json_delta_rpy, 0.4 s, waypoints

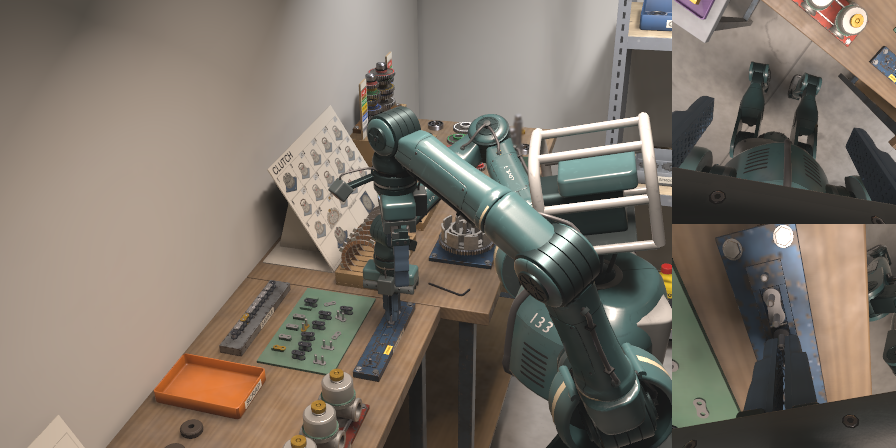R 327 -374 40, 0 0 -100, -92 38 0, 4. L 348 53 441, 0 0 -100, 0 -100 0, 110. Base. Camera 448 1205 1140, -1 -88 -48, -100 4 -6

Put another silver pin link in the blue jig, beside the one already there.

{"right": {"position": {"x": 0.0, "y": 0.0, "z": -6.0}, "rotation": {"roll": -0.5, "pitch": 0.1, "yaw": 0.0}, "grip": 0.00}, "left": {"position": {"x": 0.1, "y": 0.1, "z": -0.2}}}
